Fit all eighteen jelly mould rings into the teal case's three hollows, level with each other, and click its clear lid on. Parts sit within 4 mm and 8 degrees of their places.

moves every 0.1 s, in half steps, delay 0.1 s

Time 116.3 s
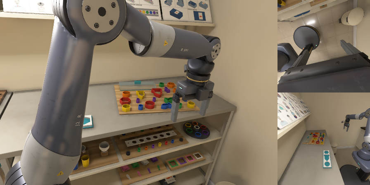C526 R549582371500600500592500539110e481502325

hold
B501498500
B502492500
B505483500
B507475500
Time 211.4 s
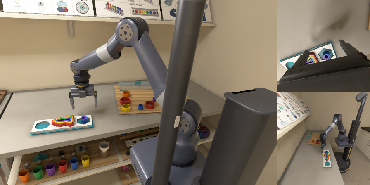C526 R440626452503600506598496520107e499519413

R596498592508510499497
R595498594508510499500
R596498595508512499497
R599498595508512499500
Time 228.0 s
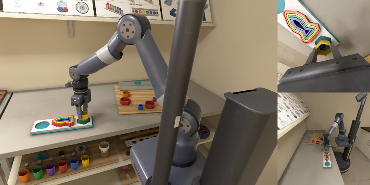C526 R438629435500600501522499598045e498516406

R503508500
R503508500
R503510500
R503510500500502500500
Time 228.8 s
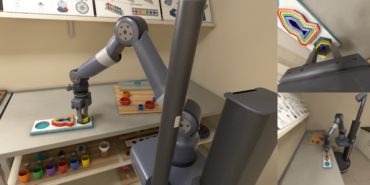C526 R439634435500600501523499597045e496518407

R500508500
R502508501
R503506500
hold
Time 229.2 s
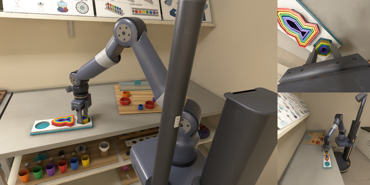C526 R438636435500600501523499597045e495519408

hold
hold
R503500500500500500510
R503500500500500500509
hold
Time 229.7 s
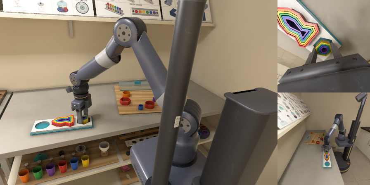C526 R438636435500600501523499597051e495519408

hold
R502490501
R502474501
R506460502
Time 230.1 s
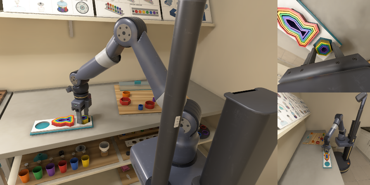C526 R438635435500600501523499597054e496519408

R512452507500502500500
R528462523502506501500
R548480546504510501500
R571494569504516501513
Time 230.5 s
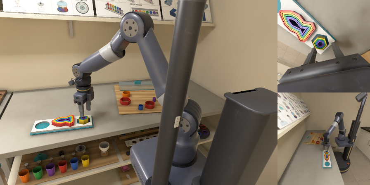C526 R442626438500600502526498597054e501515407

R589498585506522502500
R597498594508524503500
R601498596508524503500
R601498599506524502500
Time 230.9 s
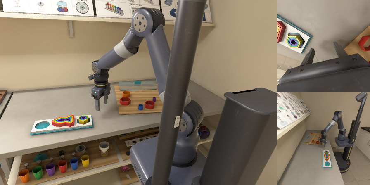C526 R461626457498600506541495591067e510511413

R601498599506522502500
R604500598508524503500
R601500596508524503500
R601498599508524503500
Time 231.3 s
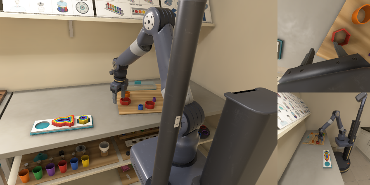C526 R483626478497599511557493582067e520510420

R599498598508522503500
R602500597509524504500
R602498600509524504500
R601498599506524505500
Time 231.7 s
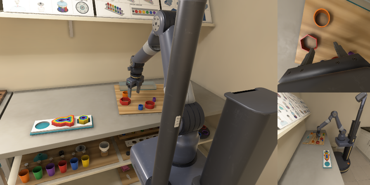C526 R505626499496599516570491570067e530512429

R599500598506524505500
R599498598506524505500
R601498599508524506500
R601498599508522506500
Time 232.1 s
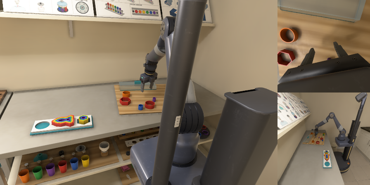C526 R526626521495598521582492556067e539517439

R602498597508522506500
R598498596507524508500
R599498598507524508500
R599498595507522508500
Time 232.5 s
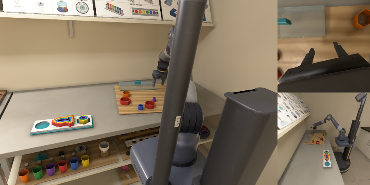C526 R548626542494596526591494541067e549527451

R601498596507522508500
R594500591507522508500
R583502583507520508500
R561506561506514505500
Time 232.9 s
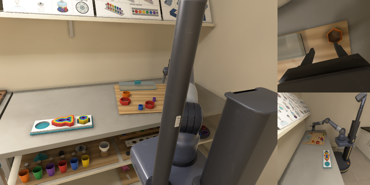C526 R569626563493595531597499525067e560544462

R541512539503508502500
R521510518502504501500
R505508506
R500506500503502500500
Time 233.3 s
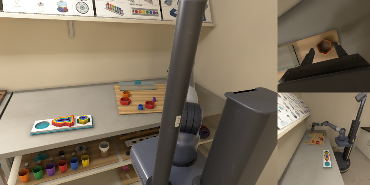C526 R577629570493594533598501520067e565560468

hold
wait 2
R498498499
hold
R498502499
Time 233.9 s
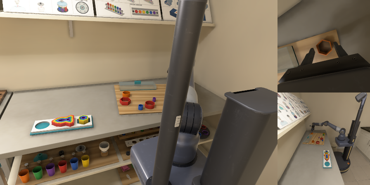C526 R577630570493594534598500519067e565560468

R498510499
R500518497500500500493
R500522497
R501518498
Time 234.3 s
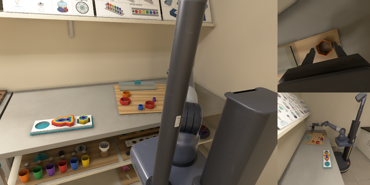C526 R577633570493594534598500519060e565561469

R501512498
R501506498500500500485
R500502497
hold
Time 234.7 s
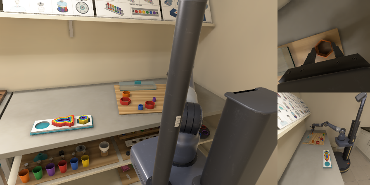C526 R577635571493594534598500519053e565562469

hold
R496490495
R490474490
R475454474500494500500
R452442451498488499500
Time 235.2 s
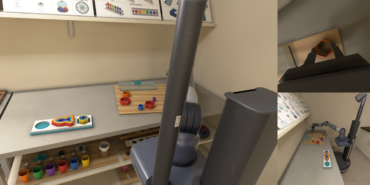C526 R576633570493594534598500519053e565560468

R430450430497484498500
R413470412497480498500
R404488405496476499500
R400496400496476499500
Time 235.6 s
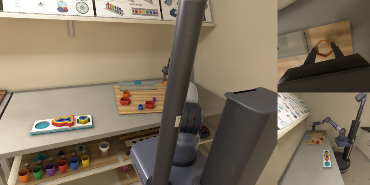C526 R562624556491594532595499530053e558538459

R400498400496476499500
R402498401496476499500
R402500401497476500500
R399500398497476500500
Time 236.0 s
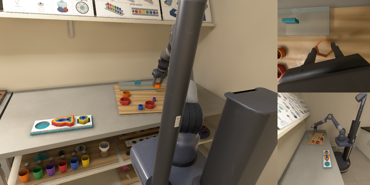C526 R540623535487595527588499547053e549522447

R402500401497476500500
R400500400497476500500
R402500401497476500500
R399498401499476502500
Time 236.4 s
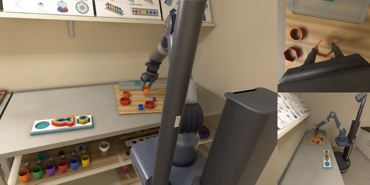C526 R519623514482596523578499562053e540513435

R402498404499476502500
R402498401499474502500
R401500402499476502500
R401500402499476502500
